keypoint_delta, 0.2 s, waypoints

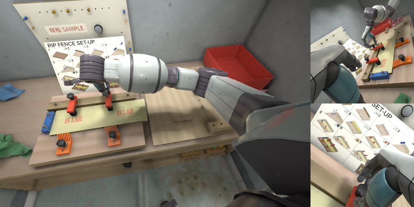R -254 521 469, 1 100 1, -25 -1 97, 37, tips 21 29 153, 34 87 155, 9 87 154. L -710 413 187, 26 94 23, -71 35 -61, 119, tips 21 14 152, 30 -130 154, 6 -130 154. Base. Head -27 54. Camera 654, 0 81 59, 100 0 0

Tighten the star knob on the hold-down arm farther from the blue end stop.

R504500501524500507471500489t500500500i500500500m500500500 L501500500500500500500500500i500500500m500500500 B500500500 E500500
